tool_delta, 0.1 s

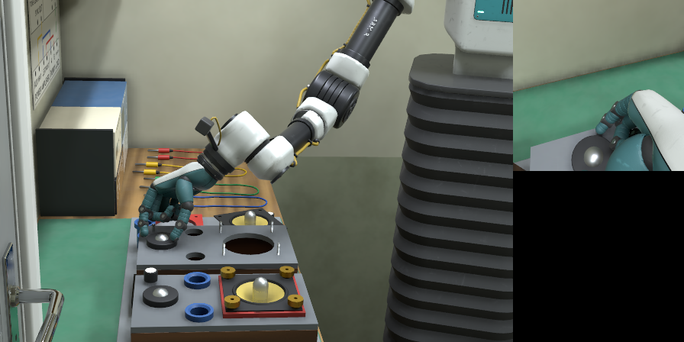R -146 570 1267, -20 78 -59, -89 11 45, 30, tips 15 16 124, 15 78 125, 6 44 74, -10 41 66, -21 39 59. Base. Camera 697, 1 34 94, 100 -4 0

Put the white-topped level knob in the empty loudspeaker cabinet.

R507497485500500500492t500506500i500495500m500500500r500500500l501500500 B500500500
